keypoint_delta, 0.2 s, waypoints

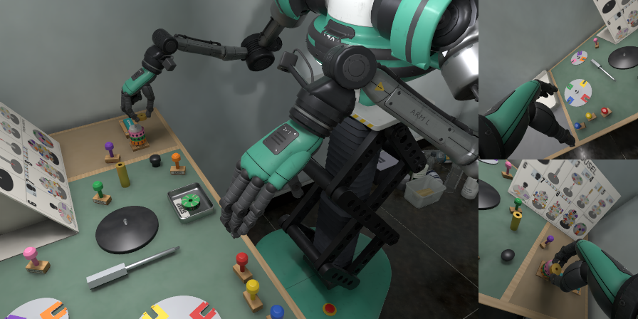R -300 531 925, 0 100 0, -91 0 -41, 19, tips 15 30 124, 24 64 126, 6 63 125, -10 41 57, -21 41 52. L 27 372 381, 0 100 0, 89 0 46, 96, tips 15 12 123, 21 -106 124, 4 -106 125, -12 -107 122, -28 -104 102. Base. Camera 640, -1 60 80, 100 2 0

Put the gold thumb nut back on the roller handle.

R476508500486501496513501506t502513496i499492498m500494498r499501499l500500500 L500500500 B500500500
